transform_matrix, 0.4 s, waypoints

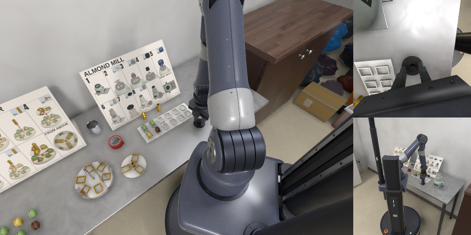R 189 -295 27, 0 0 -100, -90 43 0, 32. Base. Camera 123 243 747, 20 -58 -79, -96 -29 -2
matrix: -0.435 -0.901 0.000 0.189 -0.901 0.435 0.002 -0.295 -0.002 0.001 -1.000 0.027; gripper: 0.032
base: 0.000 0.000 0.000

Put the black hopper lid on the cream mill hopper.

matrix: -0.434 -0.901 -0.007 0.190 -0.901 0.434 0.002 -0.295 0.002 0.007 -1.000 0.028; gripper: 0.010
